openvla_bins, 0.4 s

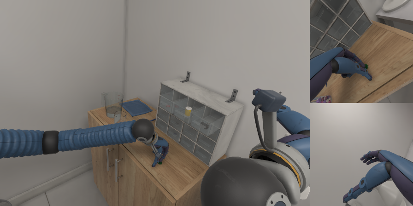R 263 -5 309, 36 -55 75, 93 19 -31, 116, tips 15 -27 139, 23 111 142, 6 111 142, -11 111 137. L 12 275 803, -13 88 45, -74 21 -63, 16, tips 16 -18 145, 15 -63 142, 6 -36 80, -9 -31 70. Camera 634, 10 -88 -47

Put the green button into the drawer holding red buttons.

128 128 128 128 128 128 255 128 128 128 128 128 128 128 128 128 128 128 128 114 132 117 128 128 128 32 128 128 128 128 128 128 128 128 128 128 128 128
